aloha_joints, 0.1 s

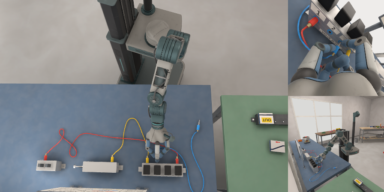R joints 35 55 31 115 -15 -16 75, 284 -642 44, 25 -74 -62, -95 -32 0, 9, tips 0 -14 158, 37 0 157, 0 14 158, 24 0 99. Torso joints 552. Base. Camera 307 -721 1292, -15 27 -95, 94 35 -5
[0.609, 0.952, 0.534, 2.013, -0.256, -0.275, 1.304, 0.06, 0.000, -0.014, 0.158, 0.037, 0.000, 0.157, 0.000, 0.014, 0.158, 0.024, 0.000, 0.099, 0.552, 0.000, 0.000, 0.000]

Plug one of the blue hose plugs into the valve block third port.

[0.616, 0.956, 0.535, 2.024, -0.273, -0.278, 1.281, 0.00, 0.000, -0.012, 0.157, 0.037, 0.000, 0.157, 0.000, 0.011, 0.156, 0.024, 0.000, 0.099, 0.552, 0.000, 0.000, 0.000]
